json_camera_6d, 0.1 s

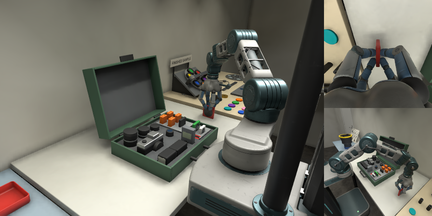R 262 -11 1357, -4 93 37, -100 0 -9, 18, tips 0 -19 157, 19 0 157, 0 18 158, -19 0 157. Base. Camera 563, 4 -92 -38
{"arm": {"position": [0.262, -0.011, 1.357], "rotation": [0.083, 0.375, -0.923, -0.996, -0.002, -0.090], "gripper": 0.018, "thumb": [0.000, -0.019, 0.157], "index": [0.019, 0.000, 0.157], "middle": [0.000, 0.018, 0.158], "ring": [-0.019, 0.000, 0.157]}, "base": [0.000, 0.000, 0.000]}

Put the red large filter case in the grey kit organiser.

{"arm": {"position": [0.263, -0.018, 1.355], "rotation": [0.083, 0.375, -0.923, -0.996, -0.002, -0.090], "gripper": 0.002, "thumb": [0.000, -0.010, 0.153], "index": [0.006, 0.000, 0.150], "middle": [0.000, 0.004, 0.150], "ring": [-0.004, 0.000, 0.150]}, "base": [0.000, 0.000, 0.000]}
